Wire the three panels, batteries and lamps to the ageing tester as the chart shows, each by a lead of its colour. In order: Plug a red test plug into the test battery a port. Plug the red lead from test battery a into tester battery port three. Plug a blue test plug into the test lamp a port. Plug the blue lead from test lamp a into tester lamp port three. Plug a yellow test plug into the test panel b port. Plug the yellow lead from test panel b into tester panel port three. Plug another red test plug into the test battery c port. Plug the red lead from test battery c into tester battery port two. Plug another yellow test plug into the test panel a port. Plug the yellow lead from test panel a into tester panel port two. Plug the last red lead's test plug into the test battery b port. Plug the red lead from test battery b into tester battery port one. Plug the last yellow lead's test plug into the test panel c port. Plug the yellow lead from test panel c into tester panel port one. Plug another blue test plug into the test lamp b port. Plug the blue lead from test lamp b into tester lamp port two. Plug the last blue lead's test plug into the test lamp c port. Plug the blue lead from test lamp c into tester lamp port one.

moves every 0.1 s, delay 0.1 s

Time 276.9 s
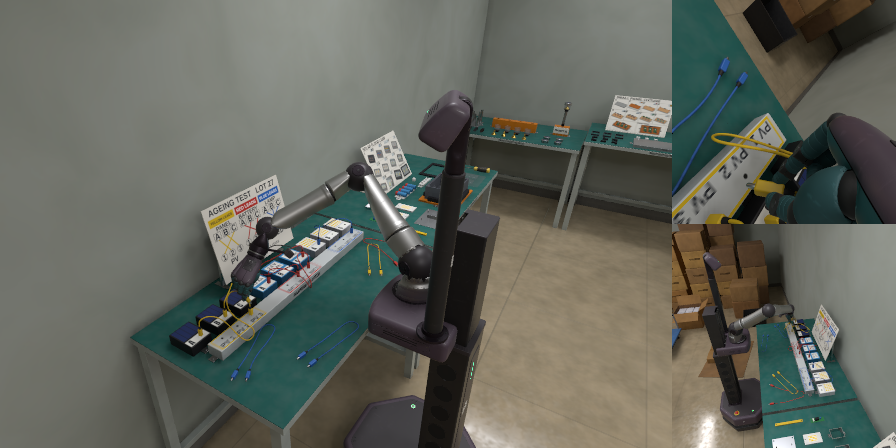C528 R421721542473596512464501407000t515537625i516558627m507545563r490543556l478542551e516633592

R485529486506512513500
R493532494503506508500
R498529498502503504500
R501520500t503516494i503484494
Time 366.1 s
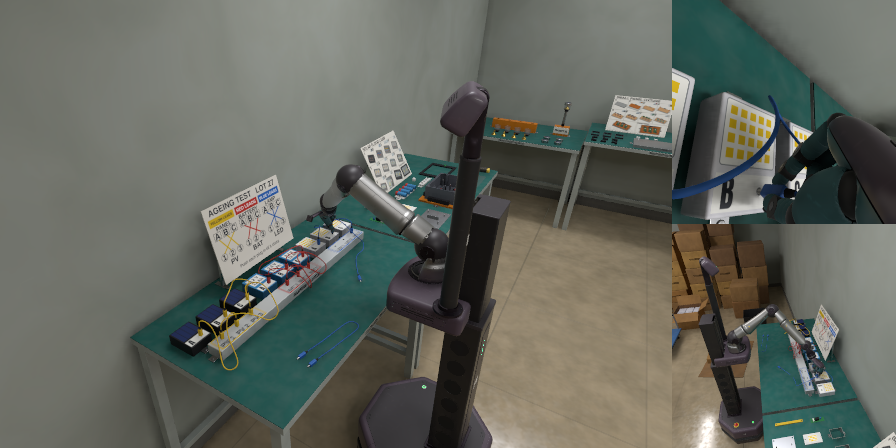C528 R492739694535592517453502588001t517534625i516556626m507545564r490542558l478541553e510637595

hold
hold
hold
hold
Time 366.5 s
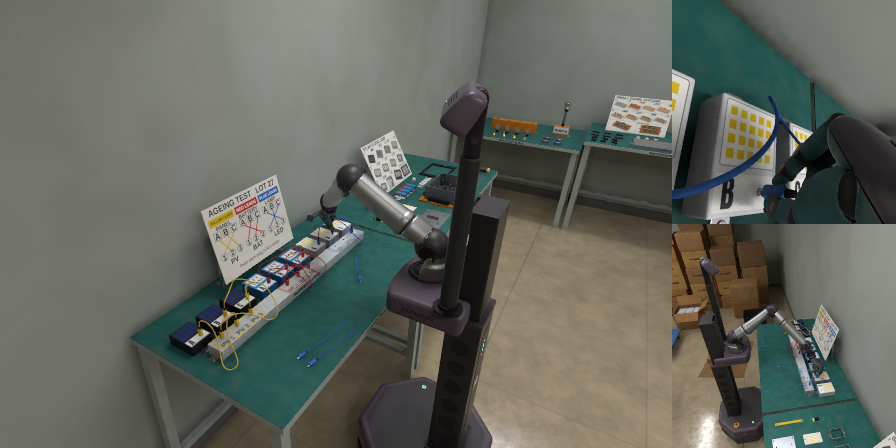C528 R491739694535592517453502588002t516534625i516556627m507545565r490542558l478541553e510637595

hold
hold
hold
hold
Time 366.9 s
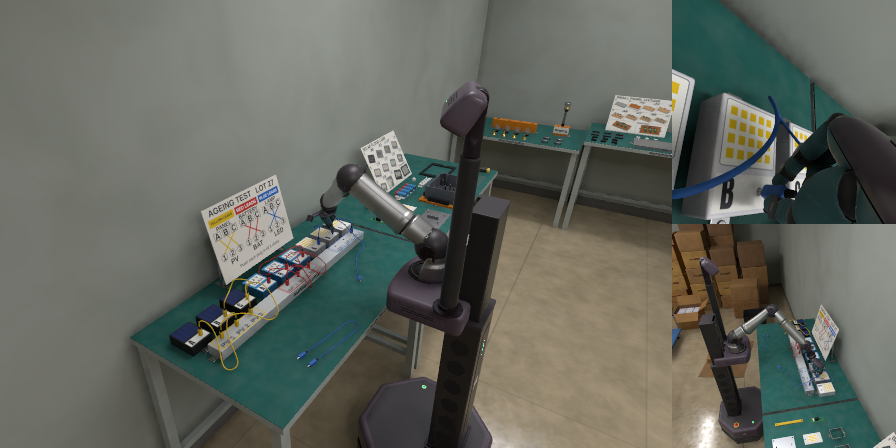C528 R491739694535592517453502588002t515534625i516556627m507545565r490542558l478541553e510637595

hold
R501500500t500510497i502488496r500500501
R501501501t501515495i503483494
Rt501517494i503481493m500500499r500500499l500500499
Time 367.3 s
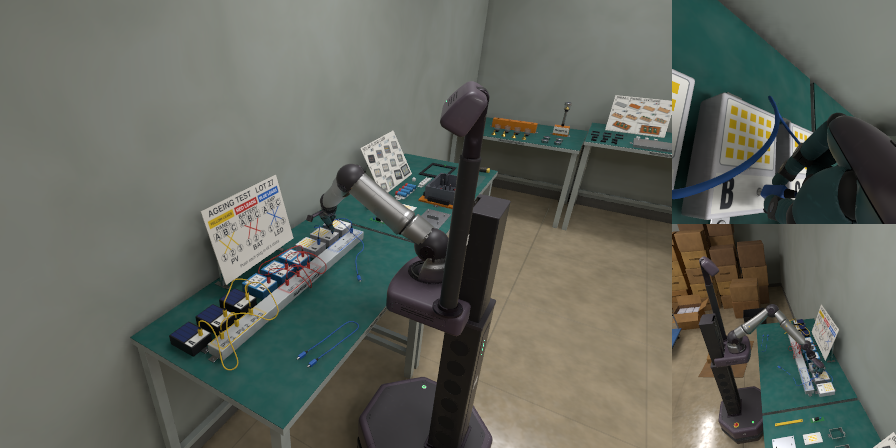C528 R491739694535592517453502588002t515534625i516556626m507545565r490542558l478541553e510637595

R501501500m500500498
R502503499t502520493i504478491r500501498
R503505499t502523491i505475489l500501499
R503507498t503526489i506472487
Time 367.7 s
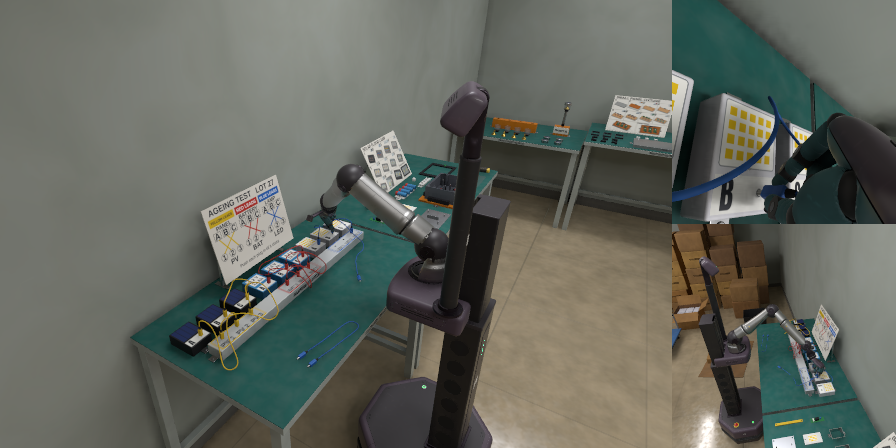C528 R491739695535592517453502588001t515534625i516555626m507545564r490542557l478541552e510637595

R504509498499500500500t503529488i506469485
R504511498t504532485i507467482m500500499
R505512498t504533485i507465481
R505512497
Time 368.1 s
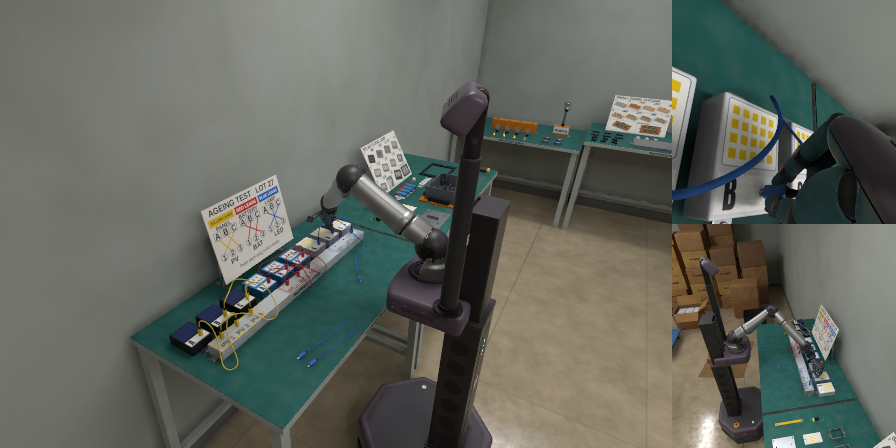C528 R491740694534592517453501588000t515535624i516555626m507545563r490543556l478542551e510637596

R505513497
hold
hold
hold
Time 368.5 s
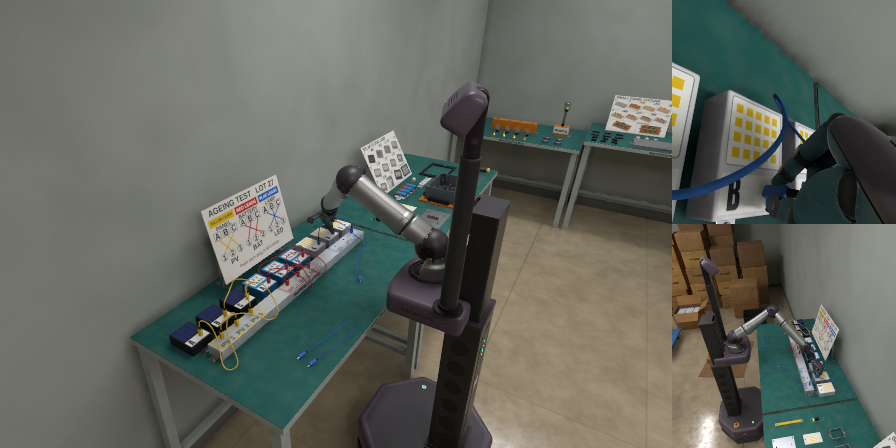C528 R492742694534593517453501588000t514535624i516555626m507545563r490543556l478542551e510638596

hold
R502503499
R500498500
R500496501
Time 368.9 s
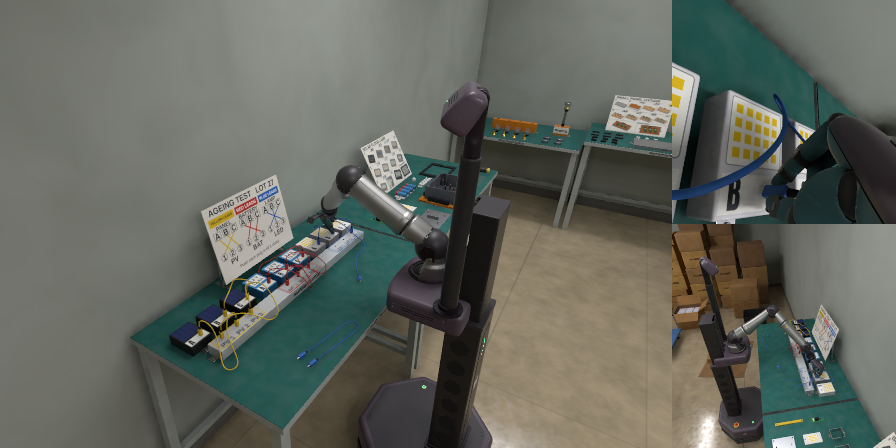C528 R492742694534593517453501588000t514535624i516555626m507545563r490543556l478542551e510638596

R500496500i507466482
Rt503524490i505475488m500500502r500499501l501499501
Rt501507497i501496497m500499507r500498506l501498505
R500498500t501495499i499513500r500498508
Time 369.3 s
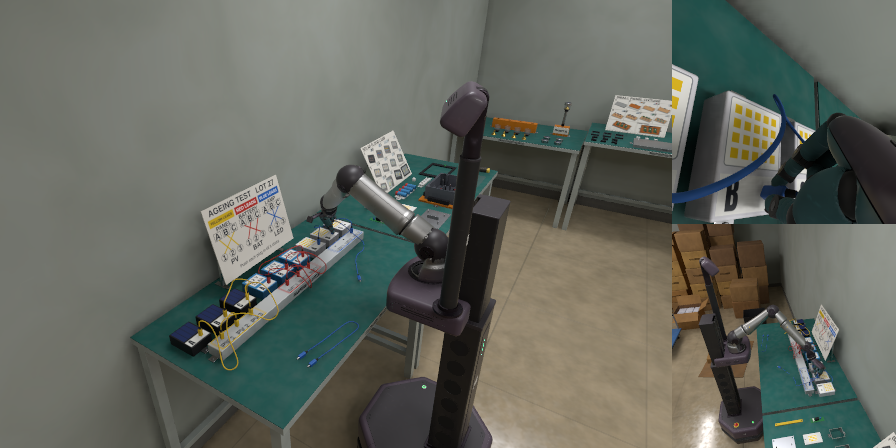C528 R491741695535592516453503588000t515534625i516555626m507545563r490543557l478542551e510638596

Rt500493500i499511499m499499509r500499504
R500498500t500493500i499511499r500500502l500500502
R500499499i499504499r500500502l500500502
R498496498t500499500i500501500r500499503
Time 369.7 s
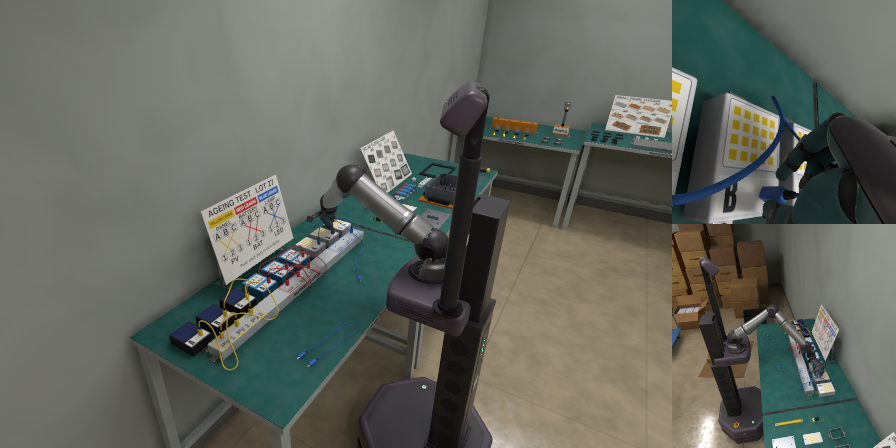C528 R491741695535592516453502588011t515528624i515566625m506543573r490541563l479540556e510638596

R493492495t500501500r500500502l500500502
R487484493i500499500r500500501
R482476491i500499500l500499501
R482463491
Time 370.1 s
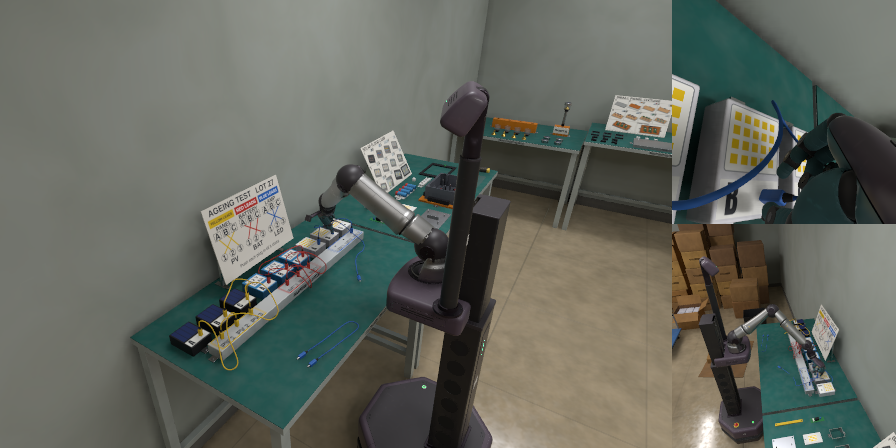C528 R489739693535592516453502588012t515528624i515567625m506543574r490541566l478540559e510637594

R486453491500499501500
R496451490499496503500
R507457487496491507500
R516471481493485510500
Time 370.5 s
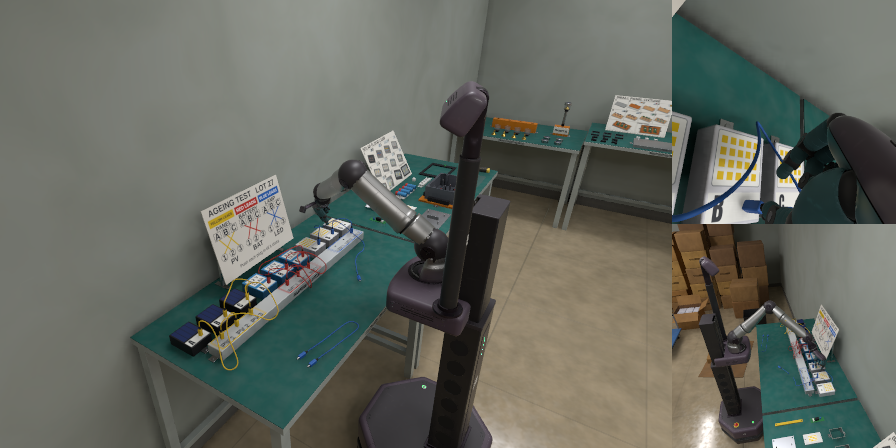C528 R484725690533593516452502588012t515528624i516566625m506543574r490541566l478539559e513629590

R522484476491481513500e573453520
R524493471490479515500e583460526
R525496468490479515500e588469528
R526496465489479514500e590477527
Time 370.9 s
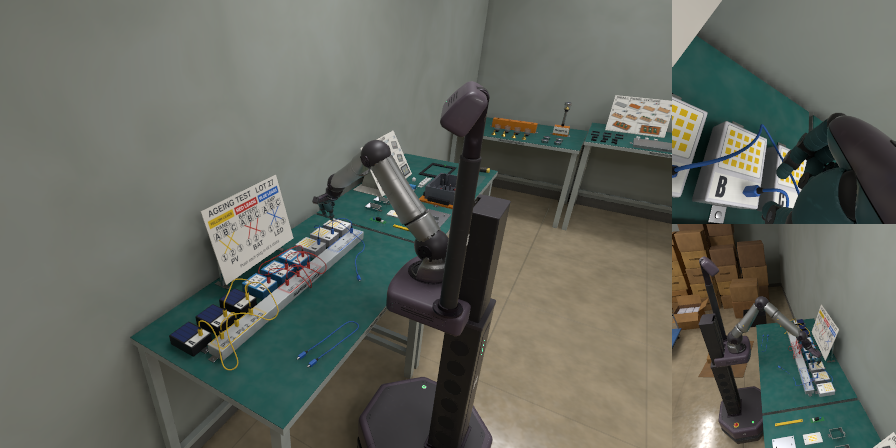C528 R489719685522597513439503579012t515528624i516566625m506543574r490541566l478539559e534614595

R527496463488479514500e587486524
R530498457485476514500e583493520
R534499450482473515500e580500517
R536499443478469515500e571506515
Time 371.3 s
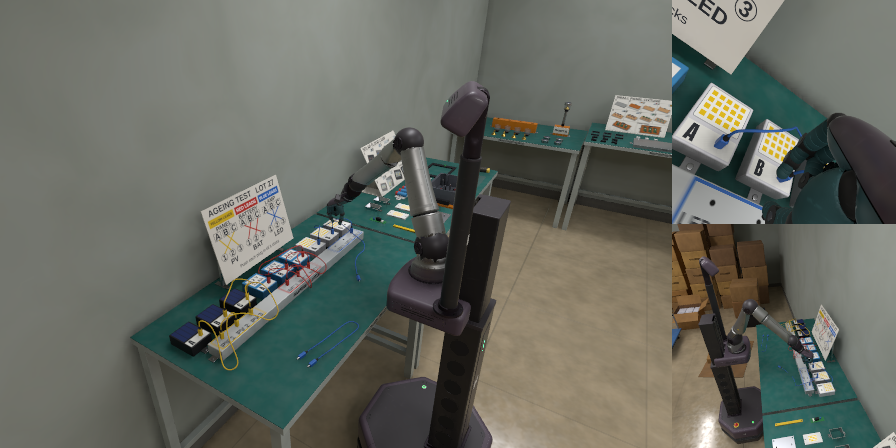C528 R499719672504600501419503559012t515528624i516566625m506543574r490541566l478539559e561608605

R536499439475467515500
R534505437473466513500
R532514437471466510500
R528528442471467507500
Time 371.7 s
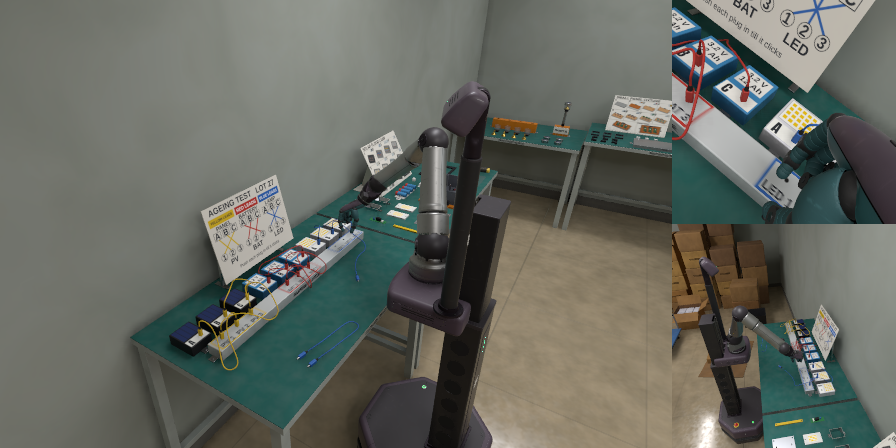C528 R509719655495597478405502531012t515528624i516566625m506543574r490541566l478539559e581610610

R522542451472469504500
R515551464477475502500
R509554478485483500500
R505548488492491500500
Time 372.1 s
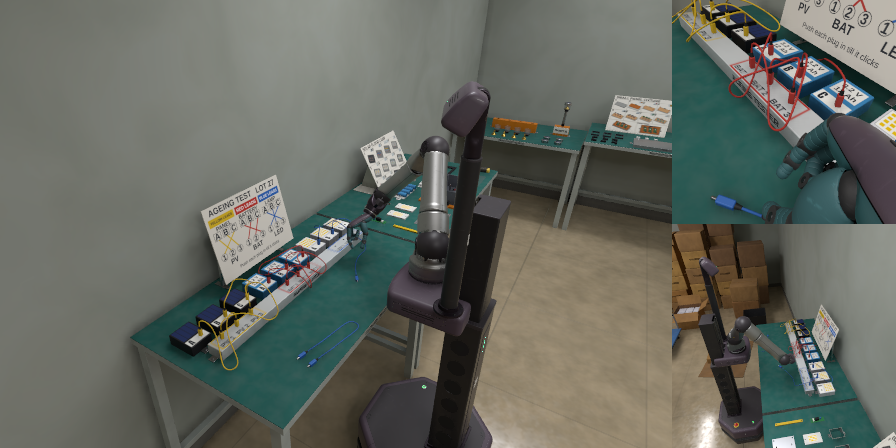C528 R519730635505584446400500492012t515528624i516566625m506543574r490541566l478539559e584623624

R502536494
R501522497
R501511499
R501504499500500500500
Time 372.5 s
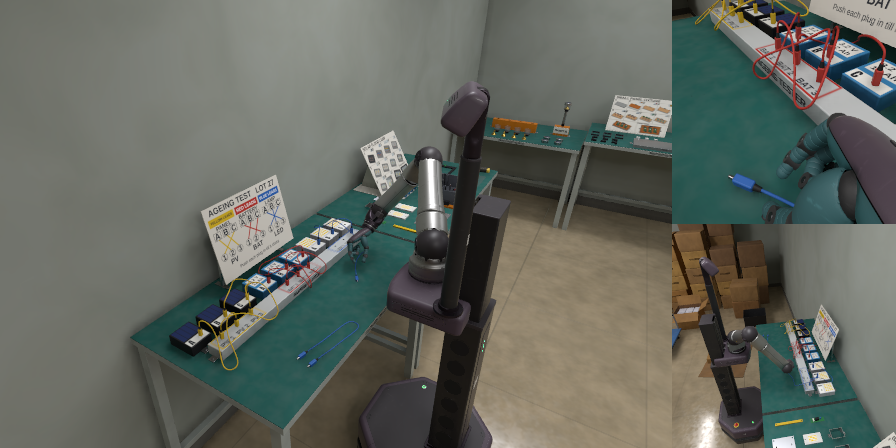C528 R521742632509580441401499484012t515528624i516566625m506543574r490541566l478539559e582634633

hold
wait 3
R500499499
R499499498
hold
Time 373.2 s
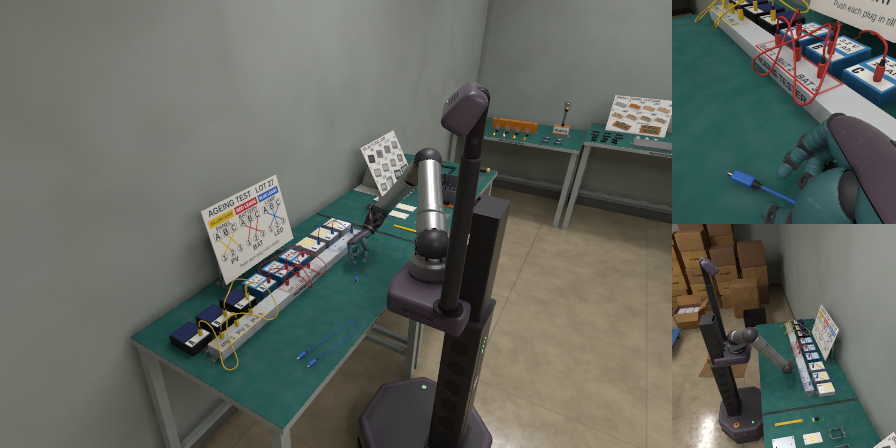C528 R521744632509580441401499484012t515528624i516566625m506543574r490541566l478539559e582635634

hold
hold
hold
R498506490500503500500
R496512482500506499500
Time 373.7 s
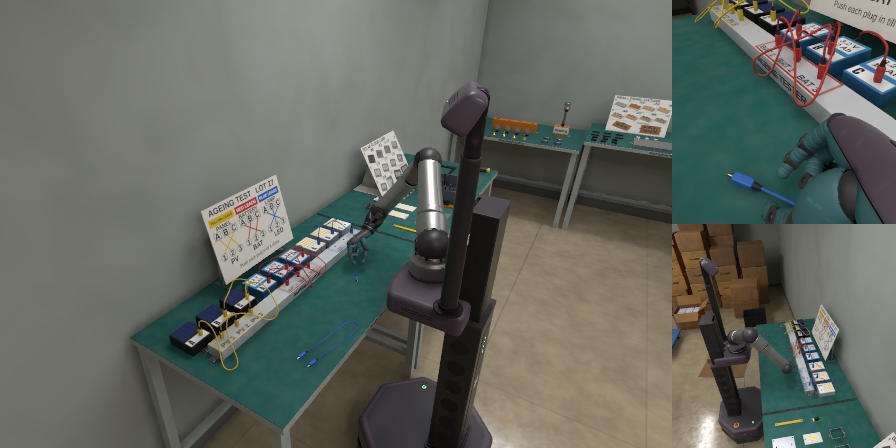C528 R521744632509580441401499484012t515528624i516566625m506543574r490541566l478539559e582635634

R494517474500508499500
R494518473500509499500
R496518476500507500500
R498516482
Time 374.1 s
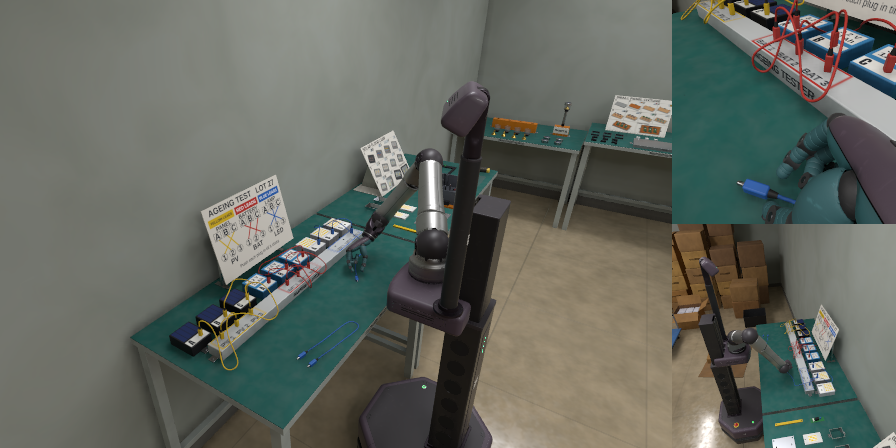C528 R519749625506580440400500491012t515528624i516566625m506543574r490541566l478539559e583636634

R499513489
R500510494t500504500i500496500
R500508497
R501506498i500496500
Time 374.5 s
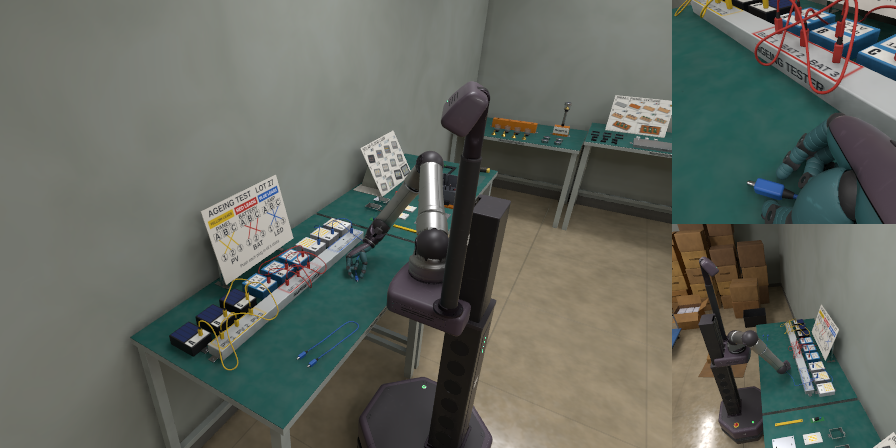C528 R518754621503580440400500495010t516529624i516565625m506543574r490541566l478539559e585639636

Rt499504500i500496500
Rt498505500i500496500
Ri500495500
Rt498506500i500494500
Rt498507499i500493499
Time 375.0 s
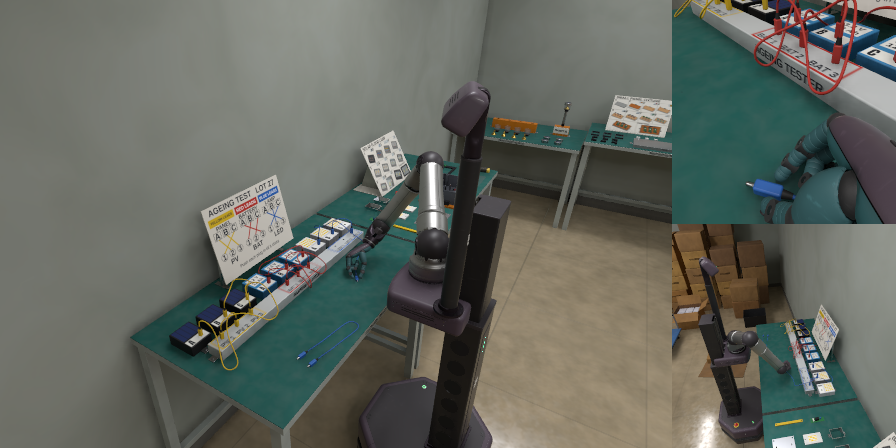C528 R518754621503580440400500495007t517531625i516563626m506543574r490541566l478539559e585639636

R502505497t498507499i500492499
R503502497t498506499i500492499
R503497497t498502499i500496499
R503491497t499507497i501490496m500500499r500500499
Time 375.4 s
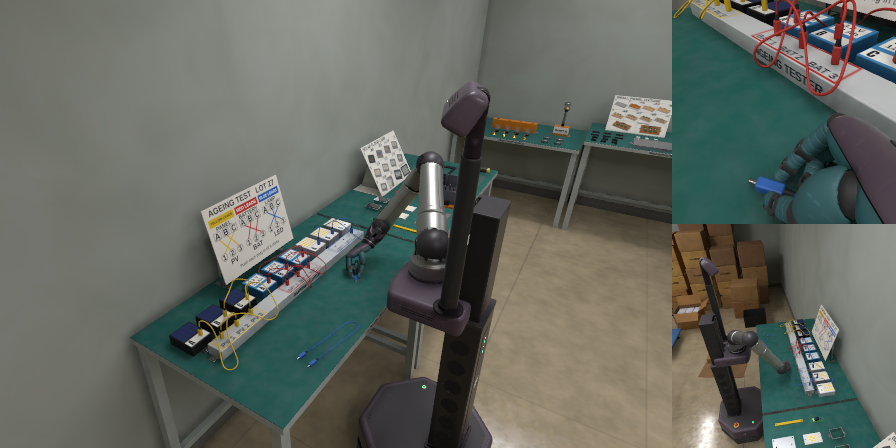C528 R518753621502580440400499495001t517536625i516561627m506543574r490541566l478539559e585639636

R502485498t501512495i502484494m500500497r500500497l501500497
R500478499i502488496
R500476499t501508498i501493498m500500497r500500497
R500481499m500500497r500500497l501501498
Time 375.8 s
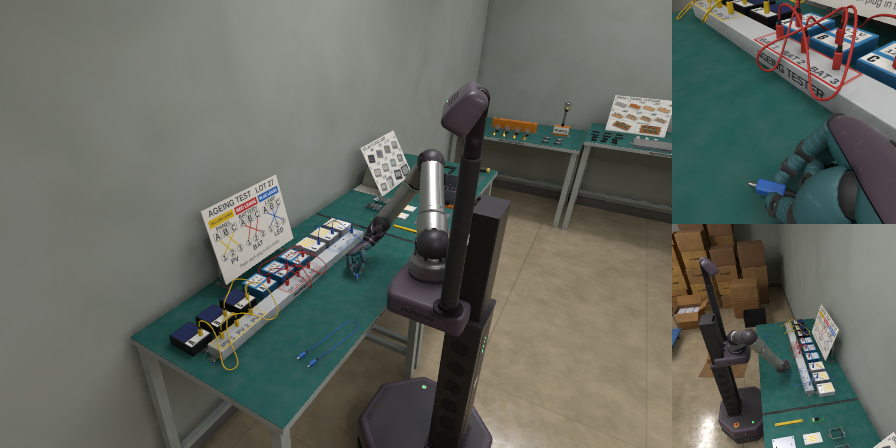C528 R518750620503580440400500495000t515536624i516558626m506543572r490541563l479539557e585636634

R501489499m500500497l500500498
Rm500500497r499500497l500500498
Rm500500497l500500498
hold
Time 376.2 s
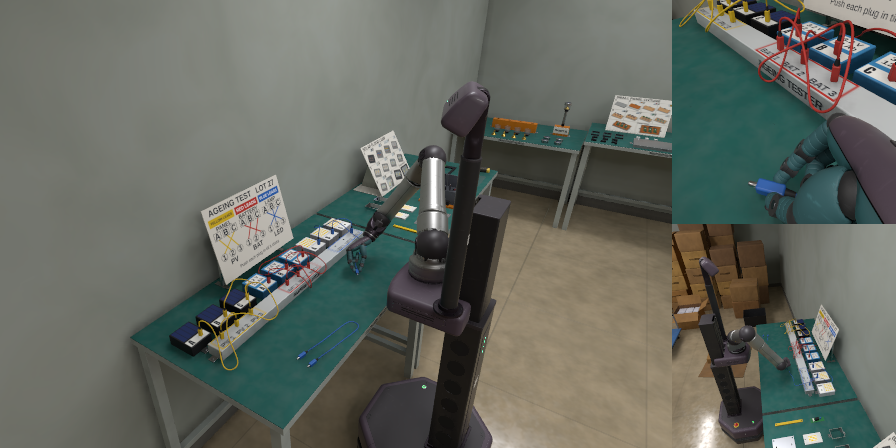C528 R519745620503580440400500495000t515536624i516559626m506544569r490540560l479539555e585632632

Rt502508498m500500497r500501498l500501499
R500495500501500500500
R500487501502499500500
R499472508507497500500
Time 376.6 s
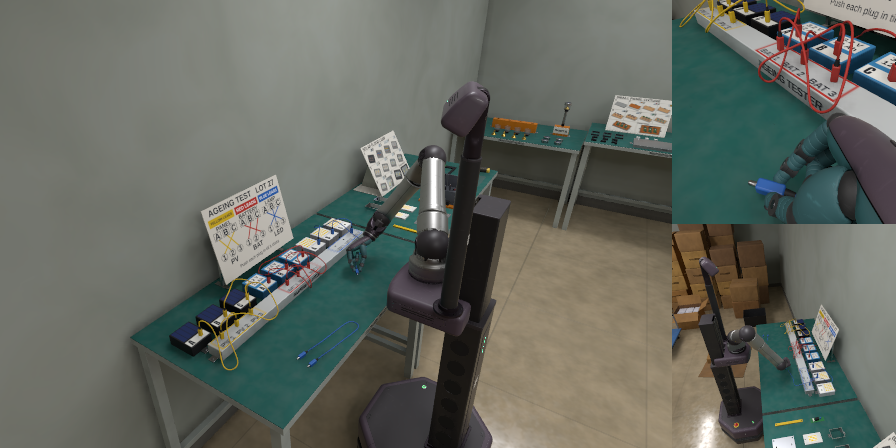C528 R519745621504580440400500495000t516536625i516559626m506544565r490541558l478540553e585632631

R497456518515494501500
R494445533523491502500
R492442547529489502500
R489451559532488503500
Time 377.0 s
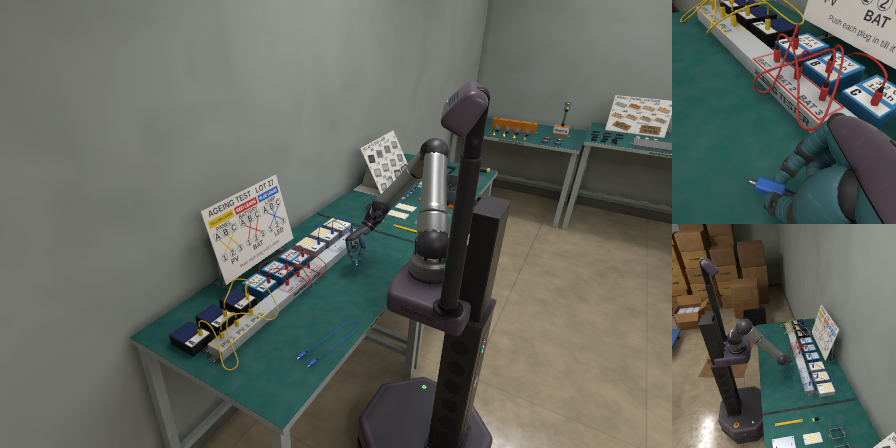C528 R517733626505587452401500489000t516536625i516559626m506544565r490541558l478540553e585621623

R488466566534487505500
R488481569534487506500
R489492571534487508500t500509497m500501499r500501499l500501499
R490497571534487509500
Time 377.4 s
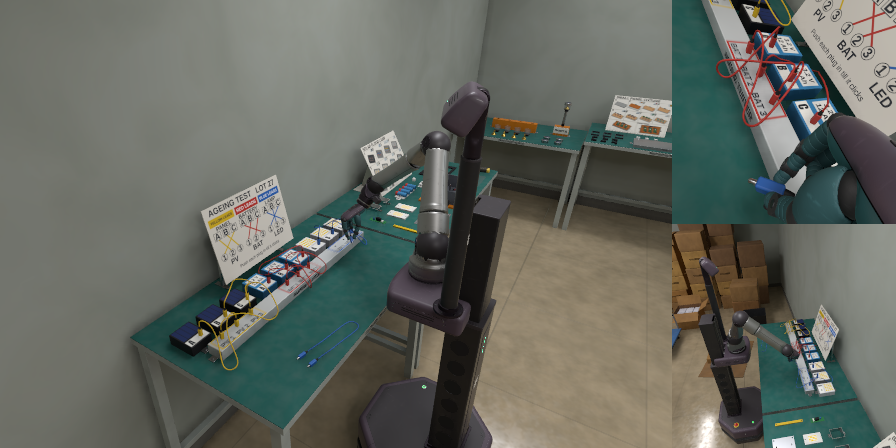C528 R512721648503599487403500475000t517536625i516559626m506544565r490541558l478540553e584615616

R491500570534487510500e511519519
R492504563532488511500t501510497i502490497r500501499
R494511552530489511500t501512496i502489496m500500499
R497521537524491510500t501513495i502487495l500500499
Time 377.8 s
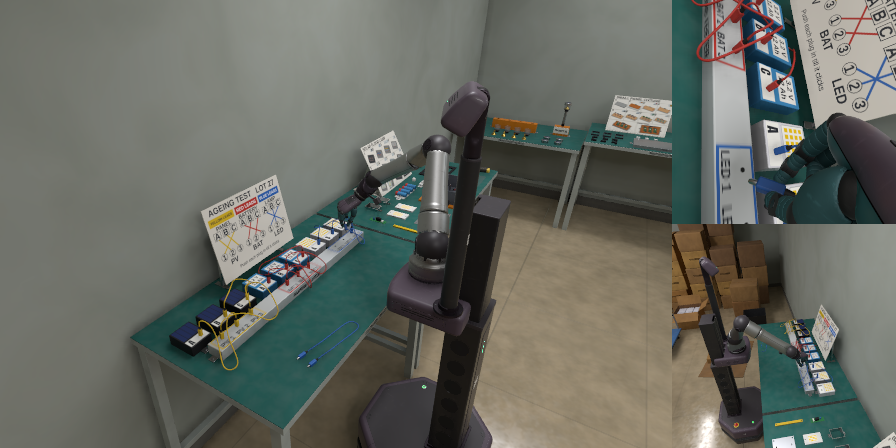C528 R507721672490597523408500461000t516537624i516559626m506545564r490542557l478541552e586620621

R499531522516494507500t501515495i502486495
R500534510509497504500t501516494i502484494
R500530503t501511496i502489496m500500499
R500520499t500507498i501493498
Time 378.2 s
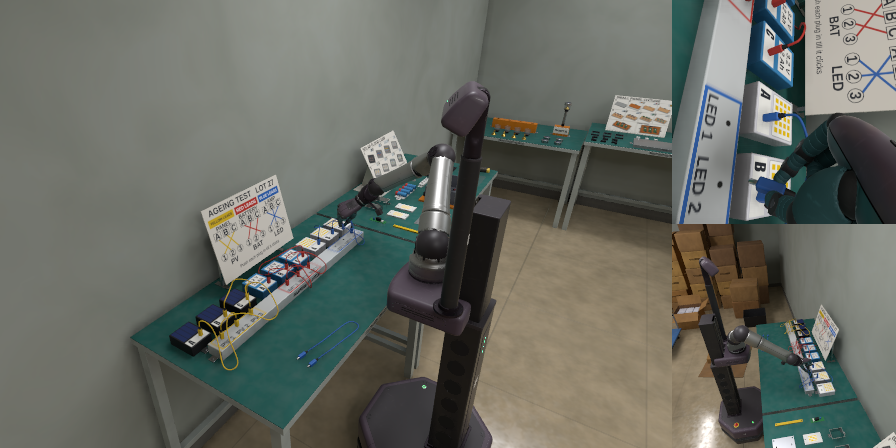C528 R505729683478588542412500453000t516537624i516559626m506545563r490543556l478541551e593631629

Rm501500500
Rm500500501l501500501
Rt501508498r500500501
hold
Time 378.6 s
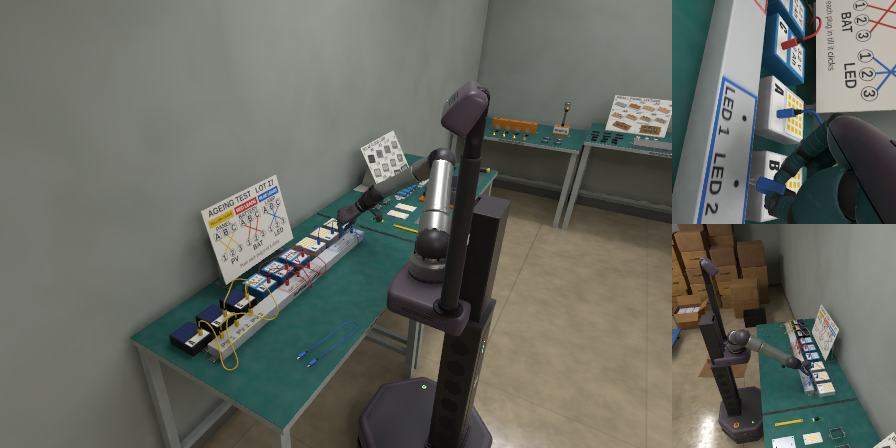C528 R505734683477587543412500453000t516537624i516559626m507545563r490543556l478541551e594635632

hold
R503504500
R504509500
R503511501
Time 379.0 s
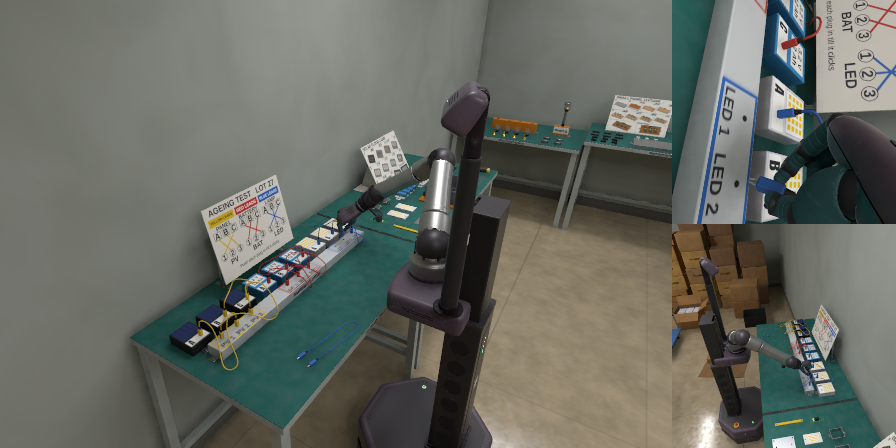C528 R505734683477587543412500453000t517537624i516559626m506545564r490543557l478541552e594635632

R500510501t500507498i501493498m500500501
R497508502l500500501
R497506501m500499502r500499501
R499503499498500499500
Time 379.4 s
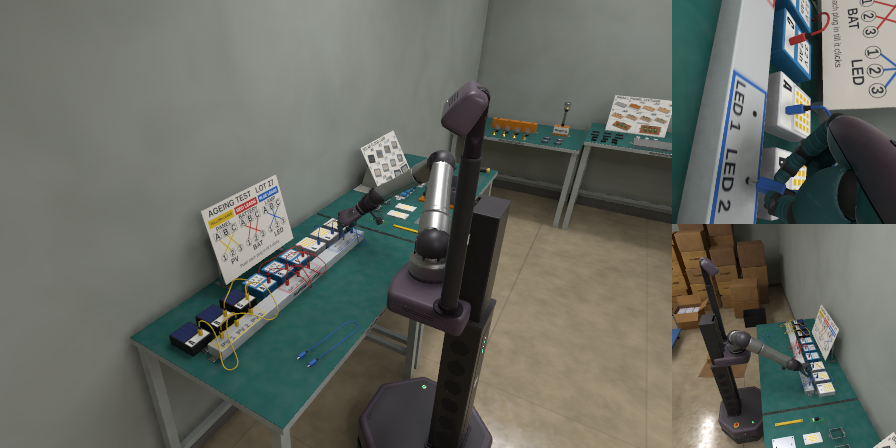C528 R505738684477587543412500453000t516537624i516560626m506545564r490543557l478541552e594638634

R501500496497500498500
R503499494495500496500
R504499493495500496500i501492498
R504499492494500496500t502508497i501491497m500501499r500501499
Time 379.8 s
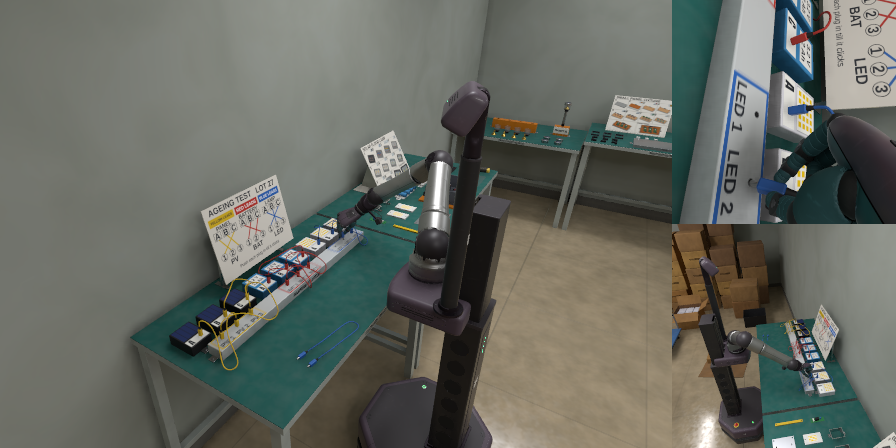C528 R505739684479589540412500453000t515537624i516560626m506544565r490542558l478541553e592637634

R505499492494500496500t503510497i502489497m500501498l500500499
Rt502511496i502488496r499501498
Rt500509497l500500498
Rt499506498i501492497l501500499
